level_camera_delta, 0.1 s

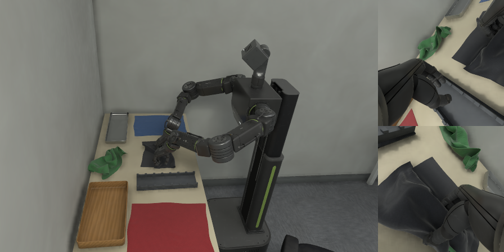R -76 1044 1380, 22 97 3, -96 23 -14, 44, tips 13 -6 103, 18 52 107, 3 49 105, -10 50 102, -25 57 94. L -70 962 1184, 8 100 -2, 97 -9 -24, 24, tips 13 -21 104, 18 -58 105, 3 -57 105, -11 -58 102, -23 -59 92. Base. Camera 1069, 4 52 85, 100 -7 0

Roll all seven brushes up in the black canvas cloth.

R494493499501500497499t500500500i500500500m500500500r500500500l499500500 L500500500500500500499t500500500i500500500m500500500r500500500l499500500 B500500500
